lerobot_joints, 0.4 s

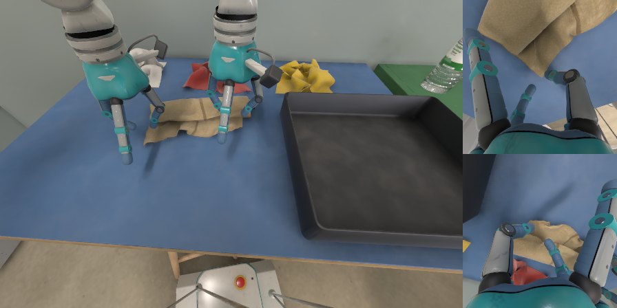R joints 78 26 -89 86 82 -71 7, 438 -60 54, -1 0 -100, 36 93 0, 27, tips 0 -20 123, 96 0 108, 0 20 123, -96 0 108. L joints 71 36 -85 95 -104 74 -17, 431 122 47, 0 0 -100, -3 -100 0, 24, tips 0 19 123, 93 0 111, 0 -18 123, -95 0 110. Torso joints 491. Base. Head -9 52. Camera 151 -11 278, 61 -9 -79, -15 -99 0
{"right_j1.pos": 78.0, "right_j2.pos": 26.5, "right_j3.pos": -89.2, "right_j4.pos": 86.1, "right_j5.pos": 82.2, "right_j6.pos": -71.2, "right_j7.pos": 7.5, "right_grip.pos": 21, "right_thumb_x.pos": 0.0, "right_thumb_y.pos": -20.4, "right_thumb_z.pos": 123.1, "right_index_x.pos": 96.2, "right_index_y.pos": 0.0, "right_index_z.pos": 108.4, "right_middle_x.pos": 0.0, "right_middle_y.pos": 19.9, "right_middle_z.pos": 122.7, "right_ring_x.pos": -96.4, "right_ring_y.pos": 0.0, "right_ring_z.pos": 108.2, "left_j1.pos": 71.3, "left_j2.pos": 36.4, "left_j3.pos": -85.0, "left_j4.pos": 95.2, "left_j5.pos": -104.1, "left_j6.pos": 73.6, "left_j7.pos": -16.8, "left_grip.pos": 19, "left_thumb_x.pos": 0.0, "left_thumb_y.pos": 19.1, "left_thumb_z.pos": 122.7, "left_index_x.pos": 93.1, "left_index_y.pos": 0.0, "left_index_z.pos": 111.3, "left_middle_x.pos": 0.0, "left_middle_y.pos": -18.3, "left_middle_z.pos": 122.8, "left_ring_x.pos": -95.0, "left_ring_y.pos": 0.0, "left_ring_z.pos": 109.7, "t1.pos": 491.3, "forward.pos": 0.0, "left.pos": 0.0, "turn_left.pos": 0.0, "pan.pos": -8.6, "tilt.pos": 51.7}

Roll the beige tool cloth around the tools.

{"right_j1.pos": 77.2, "right_j2.pos": 26.2, "right_j3.pos": -89.6, "right_j4.pos": 84.0, "right_j5.pos": 82.1, "right_j6.pos": -70.2, "right_j7.pos": 21.8, "right_grip.pos": 22, "right_thumb_x.pos": 0.0, "right_thumb_y.pos": -20.8, "right_thumb_z.pos": 123.1, "right_index_x.pos": 96.5, "right_index_y.pos": 0.0, "right_index_z.pos": 108.1, "right_middle_x.pos": 0.0, "right_middle_y.pos": 20.0, "right_middle_z.pos": 122.7, "right_ring_x.pos": -96.5, "right_ring_y.pos": 0.0, "right_ring_z.pos": 108.1, "left_j1.pos": 70.0, "left_j2.pos": 35.3, "left_j3.pos": -84.5, "left_j4.pos": 93.2, "left_j5.pos": -105.0, "left_j6.pos": 73.6, "left_j7.pos": -7.2, "left_grip.pos": 20, "left_thumb_x.pos": 0.0, "left_thumb_y.pos": 19.5, "left_thumb_z.pos": 122.9, "left_index_x.pos": 96.8, "left_index_y.pos": 0.0, "left_index_z.pos": 107.7, "left_middle_x.pos": 0.0, "left_middle_y.pos": -19.4, "left_middle_z.pos": 123.3, "left_ring_x.pos": -96.5, "left_ring_y.pos": 0.0, "left_ring_z.pos": 109.1, "t1.pos": 490.7, "forward.pos": 0.1, "left.pos": 0.0, "turn_left.pos": 0.0, "pan.pos": -8.6, "tilt.pos": 51.7}
